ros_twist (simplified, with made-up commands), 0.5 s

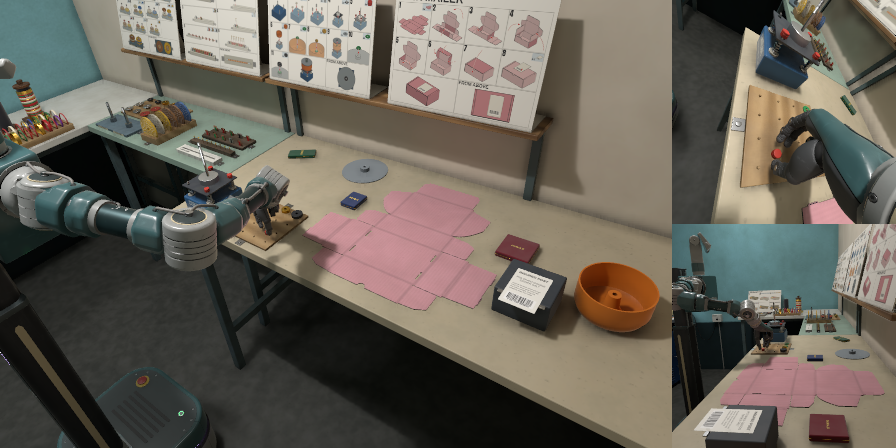R 498 -301 33, 0 0 -100, 46 89 0, 27, tips 15 26 124, 24 68 125, 6 68 126, -10 40 66, -21 39 59. Base. Camera -199 -1174 834, 60 53 -60, 60 -79 -9

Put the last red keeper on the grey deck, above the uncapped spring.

twist: {linear: {x: 0.000, y: 0.001, z: -0.017}, angular: {x: 0.00, y: 0.00, z: 0.00}}
gripper: {position: 0.027}
thumb: {thumb_x: 0.000, thumb_y: 0.000, thumb_z: 0.000}
index: {index_x: 0.000, index_y: 0.000, index_z: 0.000}
middle: {middle_x: 0.000, middle_y: 0.000, middle_z: 0.000}
ring: {ring_x: 0.000, ring_y: 0.000, ring_z: 0.000}
little: {little_x: 0.000, little_y: 0.000, little_z: 0.000}
cmd_vel: {linear: {x: 0.000, y: 0.000}, angular: {z: 0.000}}
